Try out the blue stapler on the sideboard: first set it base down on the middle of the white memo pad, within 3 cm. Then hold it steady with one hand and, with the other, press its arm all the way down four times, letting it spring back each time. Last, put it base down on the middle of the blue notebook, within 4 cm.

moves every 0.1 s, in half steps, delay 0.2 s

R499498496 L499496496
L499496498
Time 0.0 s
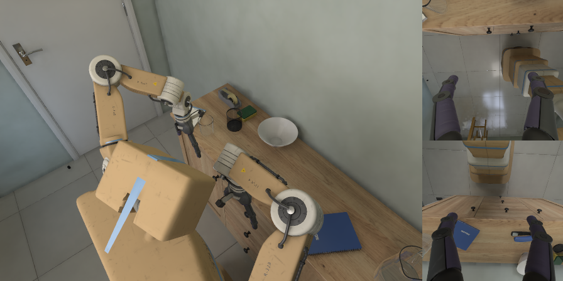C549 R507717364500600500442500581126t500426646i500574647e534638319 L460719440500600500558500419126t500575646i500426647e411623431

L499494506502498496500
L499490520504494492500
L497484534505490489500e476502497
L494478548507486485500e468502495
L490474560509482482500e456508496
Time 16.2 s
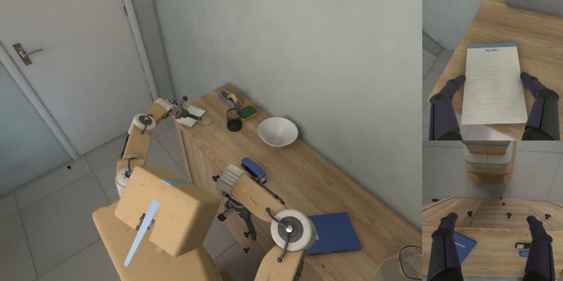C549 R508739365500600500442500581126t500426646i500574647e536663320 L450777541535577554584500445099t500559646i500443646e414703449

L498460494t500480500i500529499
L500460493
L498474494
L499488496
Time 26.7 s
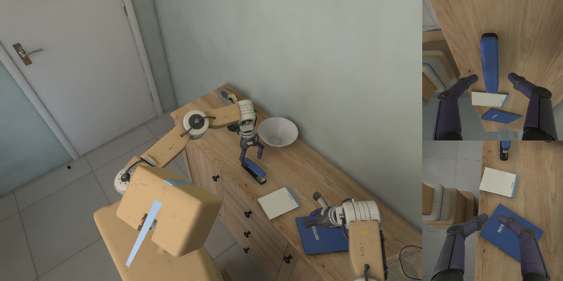C549 R569739366471587541581500558016t500484646i500516646e570677285 L527761446514597479582500557058t500538646i500463646e470683430

hold
hold
L494498492
hold
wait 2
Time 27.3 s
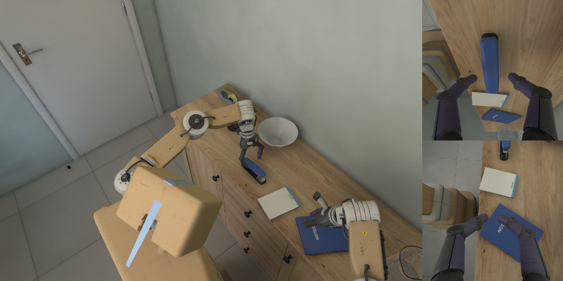C549 R569739366471587541581500558016t500484646i500516646e570677285 L527761445514597479582500557058t500538646i500463646e470683430

L494510495t500495500i500505500
L494524495
L494534495t500495500i500505500
L493534493t500499500i500501500
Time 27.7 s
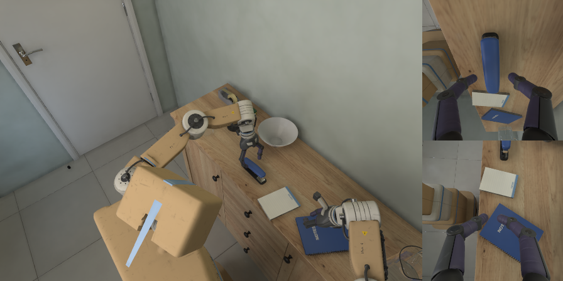C549 R569739366471587541581500558016t500484646i500516646e570677285 L527764445514597479582500557052t500534646i500466646e469684431

L494520495t500495499i500507499
L495506496500498500500t500498500i500503500
Lt500493499i500509499
Lt500500501i500499500
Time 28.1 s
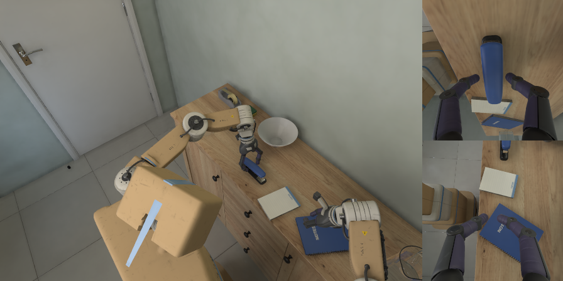C549 R569739366471587541581500558016t500484646i500516646e570677285 L526769445514597479582501557044t500530646i500470646e469688431

Lt500496500i500504500
Lt500496500i500503501
Lt500495500
Lt500499500i500504500
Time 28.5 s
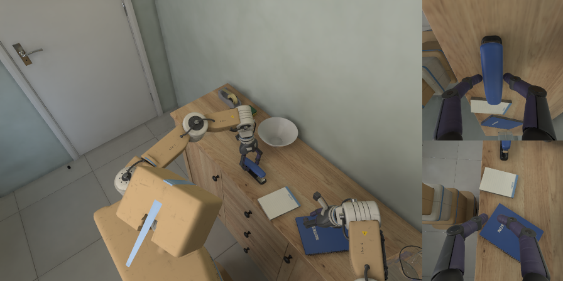C549 R569739366471587541581500558016t500484646i500516646e570677285 L526769445514597479582501558037t500527646i500474646e469688431

Lt500497499
Lt500491497i500513496
Lt500484495i500521493
Lt500483494i500523491
L495492496t500482494i500524491
L495476496t500483494
L495458496
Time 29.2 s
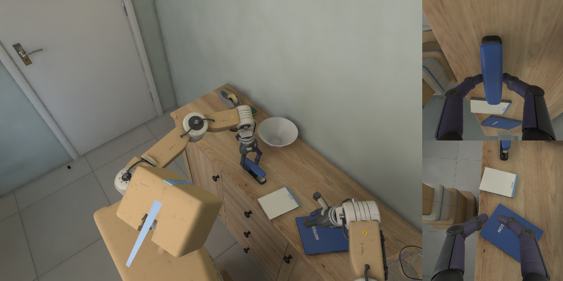C549 R569739366471587541581500558016t500484646i500516646e570677285 L526769445514597479582501558030t500524646i500477646e469687431

L495454496
L495460496
L494476495
hold
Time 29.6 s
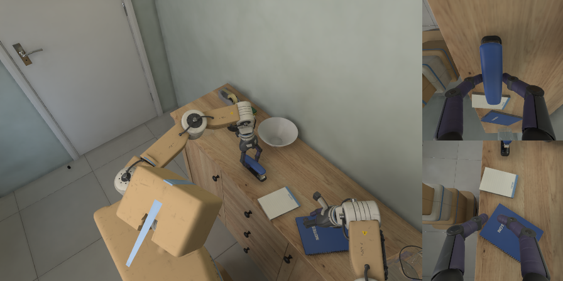C549 R569739366471587541581500558016t500484646i500516646e570677285 L526761445515597479582500558030t500523646i500477646e469683431

L497496495
hold
hold
R494500516501500502500 L502496482
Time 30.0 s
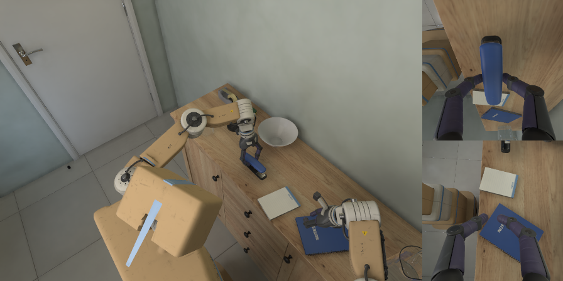C549 R569739366471587541581500558016t500484646i500516646e570677285 L526760445514597479582501558030t500523646i500477646e469682431

R490502538 L511496463
R490504556504500502500 L524498440
R489504561 L537496419
R491502540503500501500 L545496406e534498462
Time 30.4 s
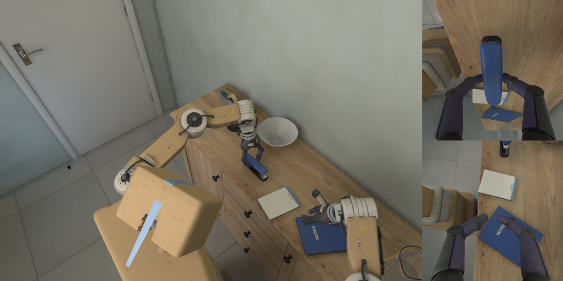C549 R568740372470586541581500559016t500484646i500516646e567677293 L529760440514597479581500558030t500523646i500477646e470682430

R496498515 L547496402
L548494400
L547496402
L538508421
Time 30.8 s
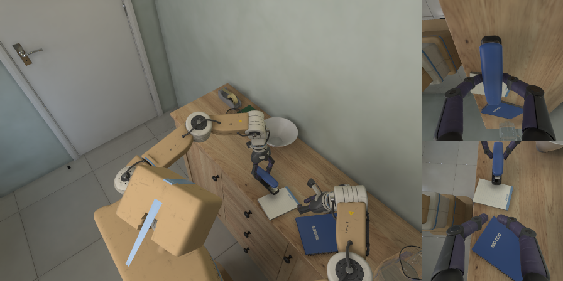C549 R567741380469585542581500559016t500484646i500516646e564678299 L540760421514597479582501558030t500523646i500477646e478682421

R496498498 L526520443
L512526468
L501524487
L494512499
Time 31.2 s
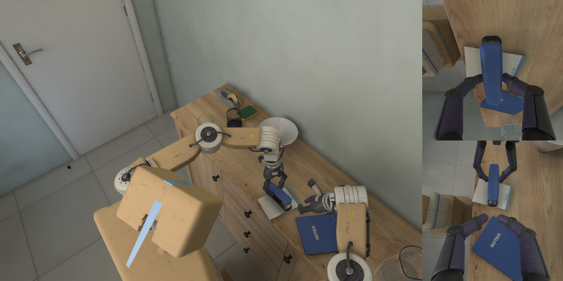C549 R567741379469585543581500559016t500484646i500516646e564678299 L549764405514597479582501558030t500523646i500477646e484685412

hold
L494496499
hold
hold
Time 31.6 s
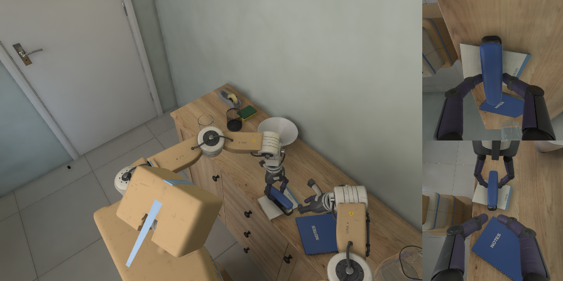C549 R567741380469585543581500559016t500484646i500516646e564678299 L549766405514597479582501558030t500523646i500477646e484686412

hold
hold
hold
L493496500
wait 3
Rt500506500i500495500 L494498499t500492497i500513496
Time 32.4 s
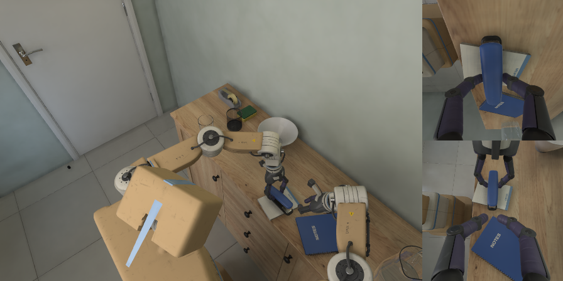C549 R567741380469585543581500559016t500484646i500516646e564678299 L549766405514597479582501558030t500523646i500477646e484686412

Lt500501500i500501500
Ri500495500 Lt500502500i500498500
Rt500504499i500496499 Lt500504500i500496500
Rt500500499i500498500 Lt500507500i500492500
Rt500499500 Li500492500
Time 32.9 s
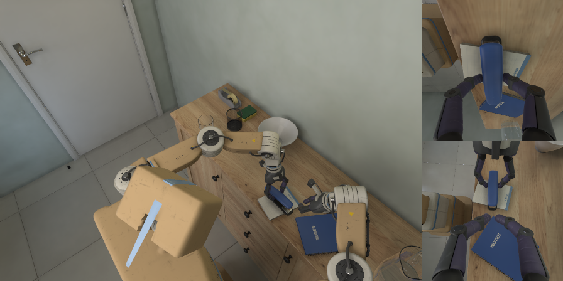C549 R567741379469585543581500559005t500490646i500511647e564678299 L549766405514597479582501558034t500526646i500475647e484686412

Li500495500
hold
R493502500 L491500501
R489510505500502500500 L488504508
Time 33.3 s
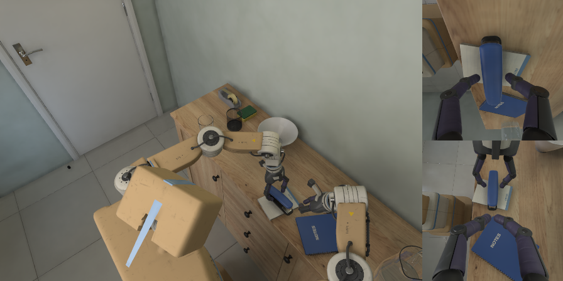C549 R567741380469585542581500559004t500489646i500510647e564678299 L549766405514597479582501558048t500532646i500468647e484686412

R482522517 L482510517500502500500
R473536528 L474516530
R469548536502502499500 L469520536500502500500t500499500i500502500
R467552540 L469520536t500493499i500510498
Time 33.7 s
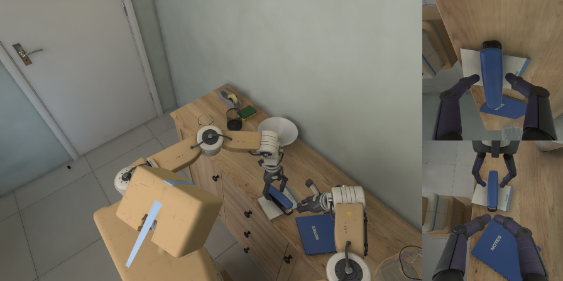C549 R565745382469585543581500558004t500489646i500510647e563681302 L547768408514597479582501557048t500532646i500468647e482688416

R469544533500504500500 L475514527t500498500i500503500
R477532523 L484506516t500492499i500511498
R486516512 L492502506500502500500t500501501i500499501
R494506502 Lt500494499i500509498
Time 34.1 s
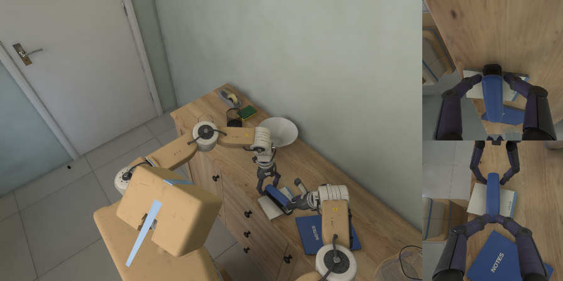C549 R558756391470585543583501556004t500489646i500510647e559688308 L541772416514597478582501557037t500527645i500474646e478689422

R498500497 Lt500502501i500496501
hold
Lt500497500i500497501
Lt500495500
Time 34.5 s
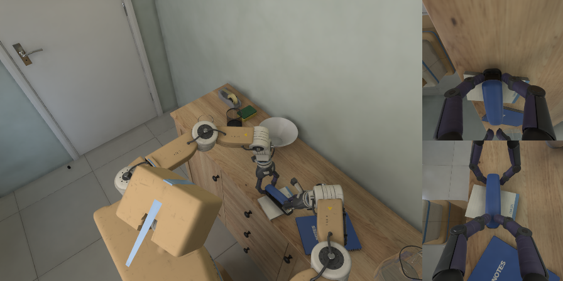C549 R557757392470585543583500556004t500489646i500510647e559689309 L541772416514597478583501556035t500526646i500475646e478689422

Lt500495500i500499500
Lt500495500i500499500
Lt500495500
Lt500499500i500501500
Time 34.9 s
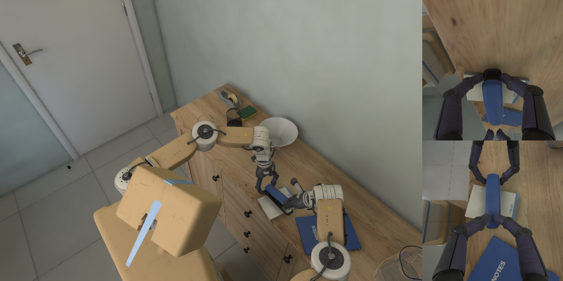C549 R557757392470585543583500556004t500489646i500510647e559689309 L541772416514597478583501556031t500521646i500474646e478689422

L495496496t500496498i500508498
Lt500494497i500512497
Lt500492497i500512497
Lt500492497i500512497
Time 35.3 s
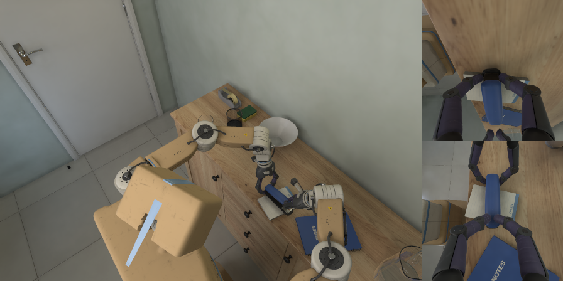C549 R557757392470585543583500556004t500489646i500510647e559689309 L541772416514597478583501556025t500519646i500477646e478689422

Lt500491497i500513496
Lt500490497i500514496
Lt500489496i500515495
Lt500488496i500516495
Lt500487495i500518494
Li500519493
Lt500486494i500521492
R497498495
L498496497t500485494i500523492
hold
R497496495
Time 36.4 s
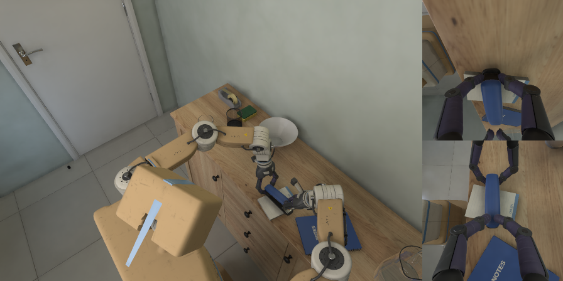C549 R557757392470585543583500556004t500489646i500510647e559689309 L541772416514597478583501556023t500517645i500478646e478689421

hold
hold
R498516497
R498536497
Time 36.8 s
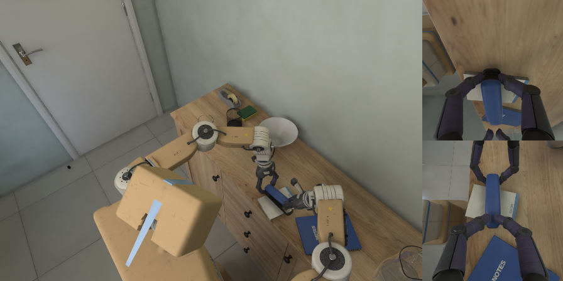C549 R557757392470585543583500556004t500489646i500510647e559689309 L541772416514597478583501556023t500517645i500478646e479689421

R497538495
R497530495
R498516497
R495508496500500500500t500501500i500502501
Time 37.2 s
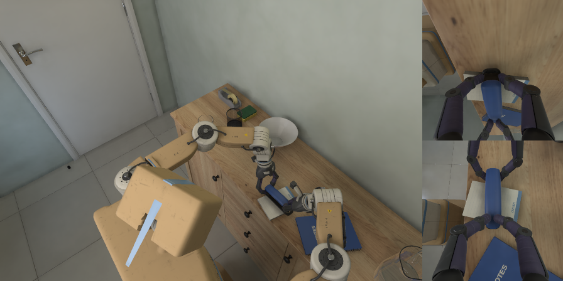C549 R558764392470585544583500556003t500489646i500509646e559693309 L541772416514597478583501556023t500517645i500478646e479689421

R495494496
R495478496i500502502
R497466495i500502502
R497464495
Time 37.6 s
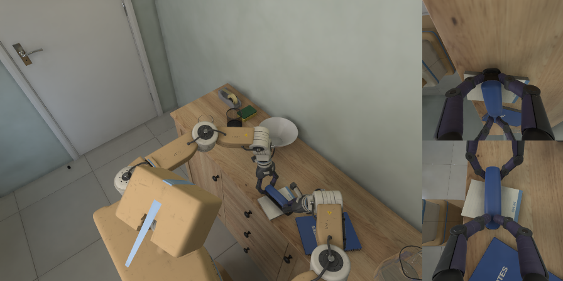C549 R557763392470585544583500556003t500489646i500509646e559692309 L541772416514597478583501556023t500517645i500478646e479689421

R498476497
R496492498
R496514498i500499499
R497532495
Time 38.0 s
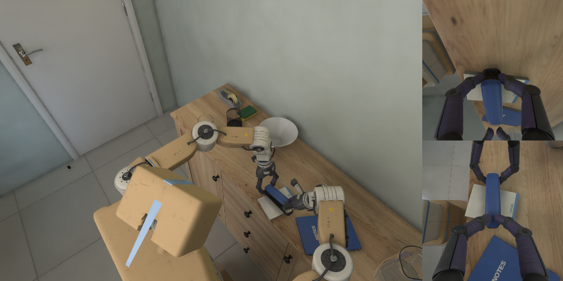C549 R557758392470585544583500556005t500490646i500511648e559689308 L541772416514597478583501556023t500517645i500478646e479689421

R498536497
R498530497
R495516496
hold
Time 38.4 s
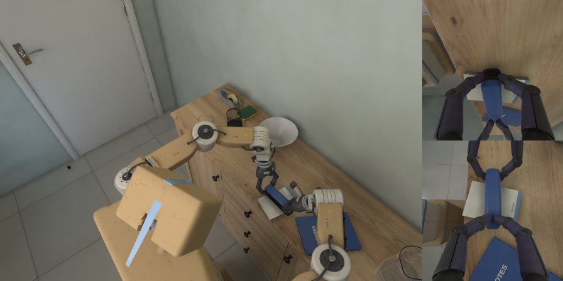C549 R558764392470585544583500556003t500489646i500509646e559693309 L541772416514597478583501556023t500517645i500478646e479689421

R495496496i500501501
R495478496e498484504
R496464498i500501501e497474502
R497462495
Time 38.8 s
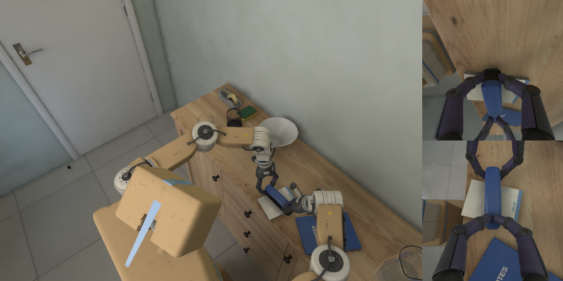C549 R557763392470585544583500556004t500490646i500510646e560692309 L541772416514597478583501556023t500517645i500478646e479689421

R497476495i500501501
R498492497
R496514498i500499500
R496532498
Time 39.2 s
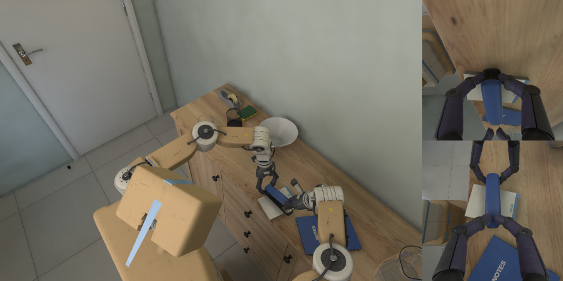C549 R557757391470585544583500556005t500490646i500511647e560689308 L541772416514597478583501556023t500517645i500478646e479689421

R498536497
R497532495
R497518495
R495510496
